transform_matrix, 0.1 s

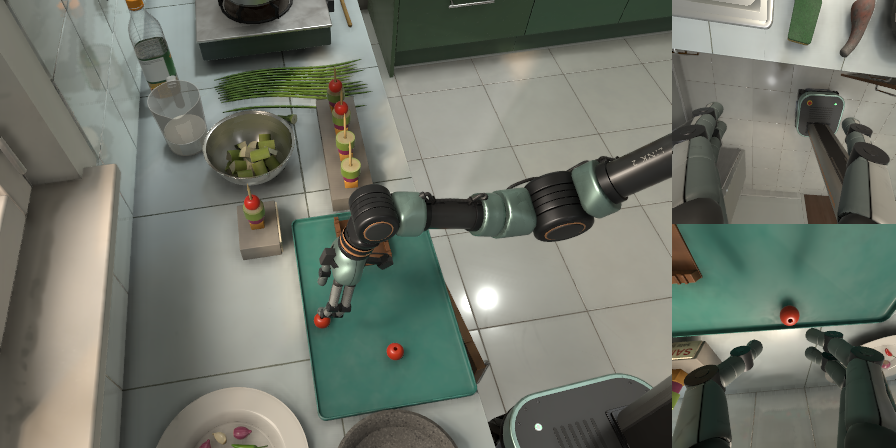R 672 -316 95, 37 3 -93, 5 100 5, 47, tips 0 -33 145, 12 32 146, -12 31 146. L 411 362 278, 0 0 -100, 0 -100 0, 126, tips 0 75 145, 12 -74 147, -12 -74 147. Base. Camera 734 153 1014, -10 -56 -82, -97 23 -3
right matrix: -0.927 0.046 0.373 0.672 0.063 0.997 0.033 -0.316 -0.370 0.054 -0.927 0.095; gripper: 0.047; thumb: 0.000 -0.033 0.145; index: 0.012 0.032 0.146; middle: -0.012 0.031 0.146
left matrix: 1.000 0.000 -0.002 0.411 0.000 -1.000 0.000 0.362 -0.002 0.000 -1.000 0.278; gripper: 0.126; thumb: 0.000 0.075 0.145; index: 0.012 -0.074 0.147; middle: -0.012 -0.074 0.147
base: 0.000 0.000 0.000

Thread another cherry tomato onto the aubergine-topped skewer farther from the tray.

right matrix: -0.924 0.059 0.378 0.682 0.075 0.997 0.027 -0.303 -0.375 0.053 -0.925 0.076; thumb: 0.000 -0.033 0.146
left matrix: 1.000 0.000 -0.002 0.412 0.000 -1.000 -0.001 0.362 -0.002 0.001 -1.000 0.278
